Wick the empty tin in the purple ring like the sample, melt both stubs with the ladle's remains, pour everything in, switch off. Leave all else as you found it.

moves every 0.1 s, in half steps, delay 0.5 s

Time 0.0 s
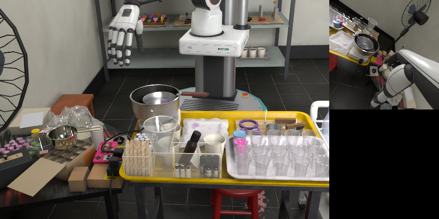C526 R461611599499600501469500405136t521485675i530648677m506649678r482650673l460647646e533483680

hold
R500496500
R500484500e500486500
R501470502e500470500
R501456502e500458500
R501450502e503456503
R500446500e505456503
R500454500e501458502
R500458500e499458498
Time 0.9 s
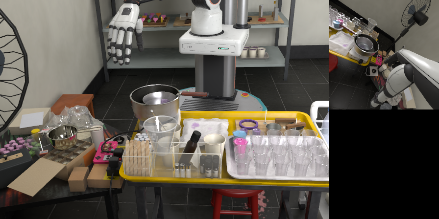C526 R461608599499600501469500405136t521485675i530648677m506649678r482650673l460647646e534482680

R500456500e500458500
R501458502e500460500
R501460502e500460500
R501460502e499458498
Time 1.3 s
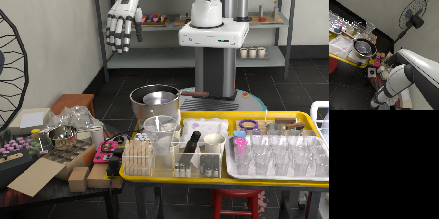C526 R461598599499600501469500405136t521485675i530648677m506649678r482650673l460647646e534473681

R500460500e499458498
R500458500e499458498
R500462500e497458497
R501474502e493464495
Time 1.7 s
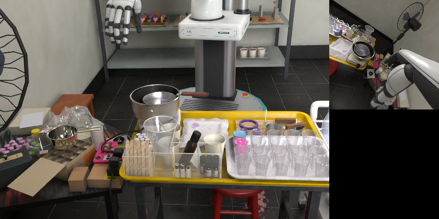C526 R461589599499600501469500405136t521485675i530648677m506649678r482650673l460647646e535464681

R501490502
hold
hold
hold
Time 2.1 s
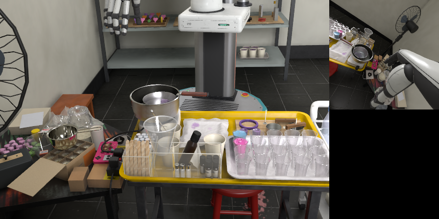C526 R461580599499600501469500405136t521485675i530648677m506649678r482650673l460647646e534455681

hold
B500501500
B501509500
B502524500
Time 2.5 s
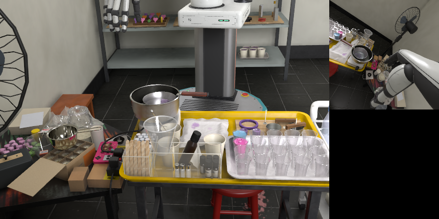C526 R461578599500600501469500405136t521484675i530648677m506649678r482650673l460647646e533450680

B503540500
B504549500
B504550500
B503542500
B502529500
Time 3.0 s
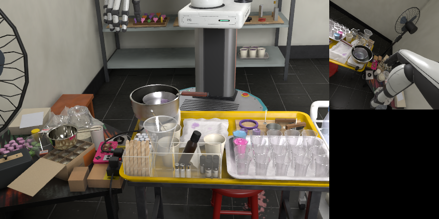C526 R462578599500600500469500405136t521484675i530648677m506649678r482650673l460647646e535450680

B501512500
hold
hold
hold
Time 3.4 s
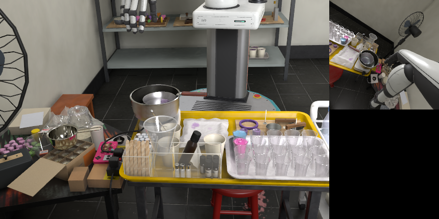C526 R480578591499600501469500405136t521484675i530648677m506649678r482650673l460647646e552450672

hold
hold
hold
hold
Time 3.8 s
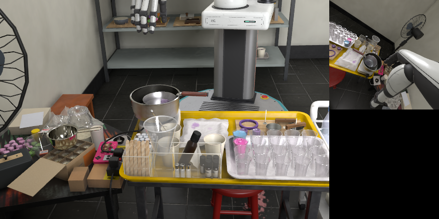C526 R487578589499600501469500405136t521484675i530648677m506649678r482650673l460647646e559450669

Ri499500500m500491500r500498500
Ri496500500m500463493r500472500l501489505
Ri493500499m501428466r501427480l505450508
Ri493500499m503426436r503413438l510414480
